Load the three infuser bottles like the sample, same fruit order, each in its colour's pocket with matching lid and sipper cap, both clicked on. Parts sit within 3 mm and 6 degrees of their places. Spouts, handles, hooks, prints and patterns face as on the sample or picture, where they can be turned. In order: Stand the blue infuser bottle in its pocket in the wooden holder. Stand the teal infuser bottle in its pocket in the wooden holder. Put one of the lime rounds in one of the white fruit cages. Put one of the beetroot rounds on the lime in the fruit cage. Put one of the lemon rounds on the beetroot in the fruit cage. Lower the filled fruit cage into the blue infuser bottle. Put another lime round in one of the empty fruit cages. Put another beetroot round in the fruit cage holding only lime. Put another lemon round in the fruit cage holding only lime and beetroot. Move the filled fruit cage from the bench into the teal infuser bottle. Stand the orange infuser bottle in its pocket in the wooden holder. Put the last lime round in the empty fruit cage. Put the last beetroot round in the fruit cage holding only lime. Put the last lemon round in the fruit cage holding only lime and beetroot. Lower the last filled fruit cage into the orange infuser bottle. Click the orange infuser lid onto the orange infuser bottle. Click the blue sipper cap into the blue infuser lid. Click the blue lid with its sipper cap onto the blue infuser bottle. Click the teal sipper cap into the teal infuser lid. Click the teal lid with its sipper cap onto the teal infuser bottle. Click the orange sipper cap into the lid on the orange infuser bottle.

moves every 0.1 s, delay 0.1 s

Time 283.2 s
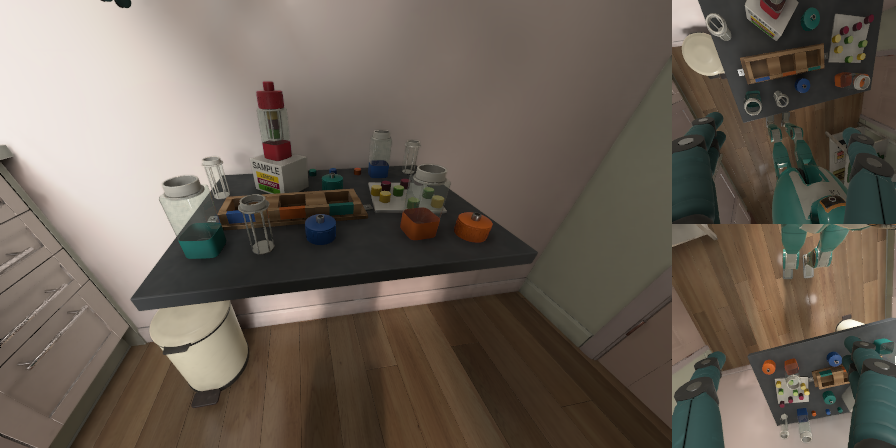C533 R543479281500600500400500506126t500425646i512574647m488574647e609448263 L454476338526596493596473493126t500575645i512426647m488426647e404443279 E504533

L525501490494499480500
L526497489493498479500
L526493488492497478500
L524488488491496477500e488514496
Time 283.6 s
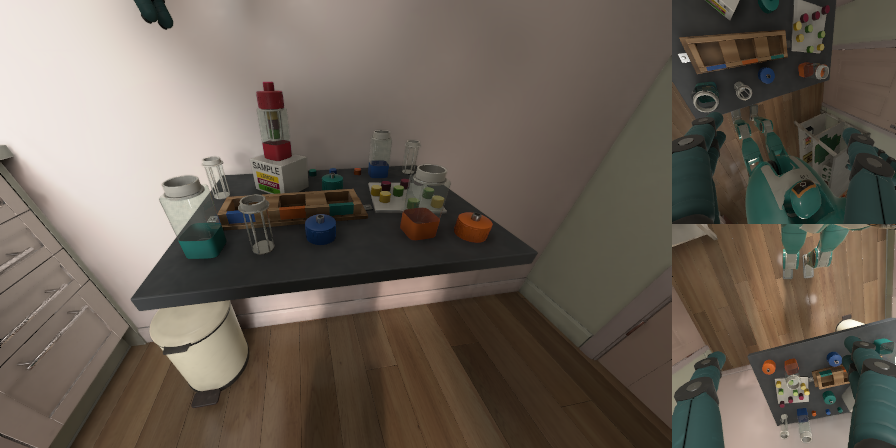C533 R543479281500600500400500506126t500425646i512574647m488574647e609448263 L466476333553584487584446497126t500575645i512426647m488426647e400449278 E504533

L522483488489496475500e487515495
L520478488488495474500e486517494
L516475489486494473500e485520493
L511468491485493473500e485519491
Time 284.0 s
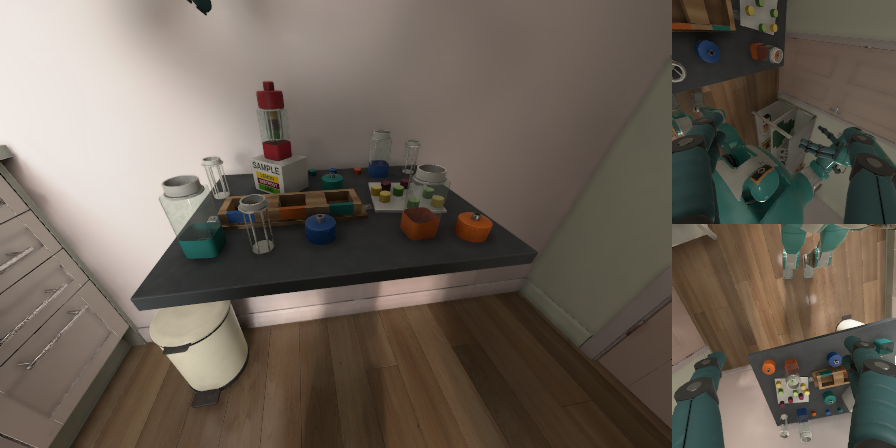C533 R543479281500600499400500506126t500425646i512574647m488574647e609448264 L476468328580557480559421513126t500575645i512426647m488426647e394456277 E504533

L506465493483492473500e485519491
L499462496481492472500e484519489
L492461499479492472500e484520488
L486460503477492472500e484519487
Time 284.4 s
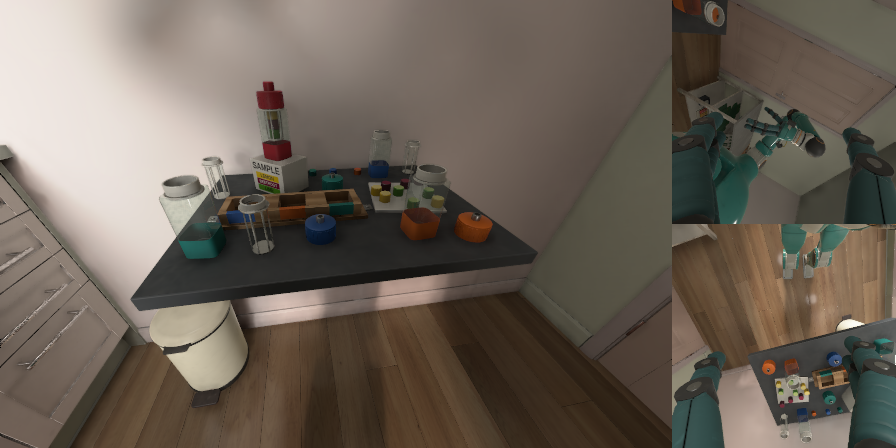C533 R543479281500600500400500506126t500425646i512574647m488574647e609448263 L479452325597514482521411540126t500575645i512426647m488426647e388464272 E504533

L479461506475492472500e484518485
L472463510473493473500
L467466513472493474500
L463474516470494474500
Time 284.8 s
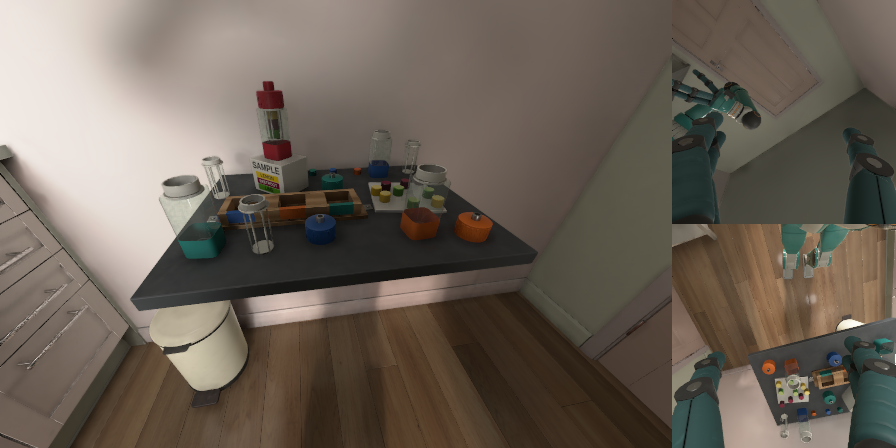C533 R543478281500600500400500506126t500425646i512574647m488574647e609448263 L470433328595470497480431570126t500575645i512426647m488426647e381471266 E504533

L459480518469495475500e485514480
L457486520468497476500e485511479
L457493520466498476500e485510478
L460503519465499477500e486511477
